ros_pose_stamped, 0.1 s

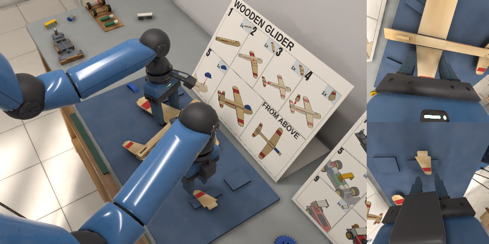R 485 -48 52, 0 0 -100, -99 -17 0, 34. L 549 195 34, 4 -13 -99, -94 -34 1, 56. Base. Camera 217 -419 811, 35 55 -76, 85 -53 0
right_pose: {position: {x: 0.4850, y: -0.0484, z: 0.0522}, orientation: {x: -0.764, y: 0.645, z: 0.001, w: 0.001}}
right_gripper: {position: 0.0340}
left_pose: {position: {x: 0.5493, y: 0.1948, z: 0.0337}, orientation: {x: 0.818, y: -0.571, z: 0.054, w: 0.042}}
left_gripper: {position: 0.0565}
base: {forward: 0.0000, left: 0.0000, turn_left: 0.000}

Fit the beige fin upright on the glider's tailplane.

right_pose: {position: {x: 0.4844, y: -0.0485, z: 0.0485}, orientation: {x: -0.764, y: 0.645, z: 0.001, w: 0.001}}
left_pose: {position: {x: 0.5490, y: 0.1948, z: 0.0328}, orientation: {x: 0.818, y: -0.571, z: 0.051, w: 0.042}}
left_gripper: {position: 0.0468}
base: {forward: 0.0001, left: -0.0001, turn_left: 0.000}
